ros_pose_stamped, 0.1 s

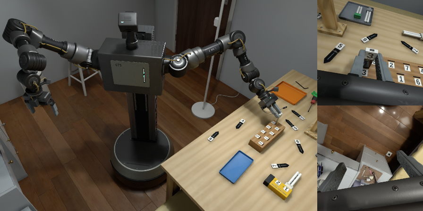R 451 -366 298, 0 0 -100, 0 100 0, 110. L 123 872 125, 59 65 -48, 74 -67 0, 24. Camera 1199 310 1157, -71 -10 -70, -14 99 0
right_pose: {position: {x: 0.4511, y: -0.3664, z: 0.2980}, orientation: {x: 0.000, y: -1.000, z: 0.000, w: 0.000}}
right_gripper: {position: 0.1100}
left_pose: {position: {x: 0.1228, y: 0.8721, z: 0.1254}, orientation: {x: -0.787, y: -0.348, z: -0.466, w: 0.205}}
left_gripper: {position: 0.0237}

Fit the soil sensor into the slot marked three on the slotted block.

right_pose: {position: {x: 0.4511, y: -0.3663, z: 0.2981}, orientation: {x: 0.000, y: -1.000, z: 0.000, w: 0.000}}
left_pose: {position: {x: 0.1228, y: 0.8723, z: 0.1198}, orientation: {x: -0.787, y: -0.348, z: -0.466, w: 0.205}}
left_gripper: {position: 0.0132}
